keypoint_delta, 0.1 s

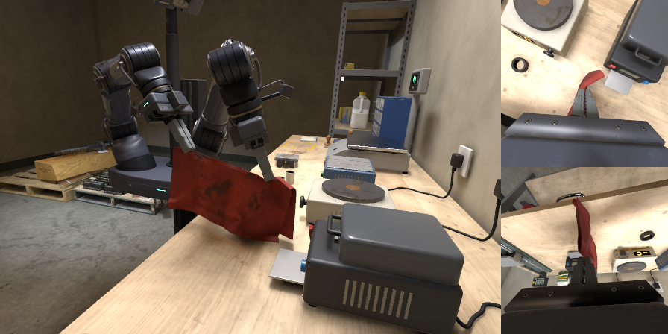R -135 128 618, 52 80 -30, 42 6 91, 2. L 41 169 561, 36 93 1, 4 0 -100, 2. Camera 321, 1 27 96, 100 -3 0

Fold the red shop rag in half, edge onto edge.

R493529516502501505506499513 L500517519496502498494502507
